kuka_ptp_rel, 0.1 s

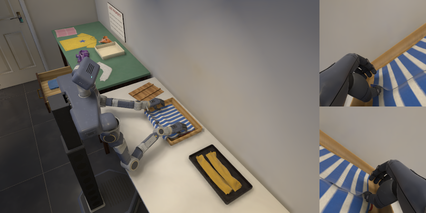R joints 25 19 -47 78 -33 -29 50, 643 -131 851, 57 0 -82, 82 -1 57, 31, tips 15 24 124, 21 70 125, 4 69 125, -13 70 122, -27 72 109. L joints 49 37 -88 79 -31 -33 76, 644 174 852, 58 0 -82, -82 0 -58, 31, tips 15 -24 124, 21 -69 125, 4 -70 125, -12 -70 122, -27 -72 109. Torso joints 598. Base. Camera -113 -1089 2159, 38 65 -66, 86 -50 0

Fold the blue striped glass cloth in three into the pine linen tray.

R: PTP_REL {A1 0.11, A2 -0.12, A3 -0.05, A4 0.26, A5 0.12, A6 -0.10, A7 -0.23}
R: GRIP(31.2)
L: PTP_REL {A1 0.33, A2 -0.09, A3 -0.19, A4 0.36, A5 0.09, A6 -0.10, A7 -0.22}
L: GRIP(30.3)
